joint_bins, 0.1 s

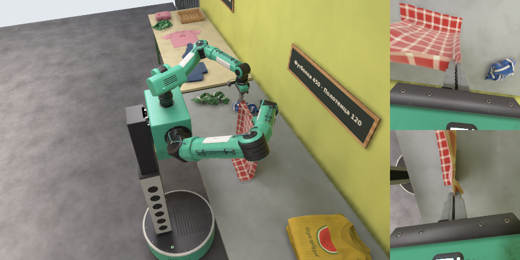R joints 128 40 -123 110 124 -63 -34, 533 -146 1219, -1 26 -97, 100 -1 -1, 2. L joints 112 40 -100 109 107 -89 -113, 535 155 1226, 1 0 -100, 0 100 0, 2. Torso joints 760. Base. Camera -23 -1190 2297, 13 73 -68, 97 -23 -6

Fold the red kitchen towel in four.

122 125 127 122 126 130 124 0 124 126 126 122 125 131 124 3 128 128 128 128
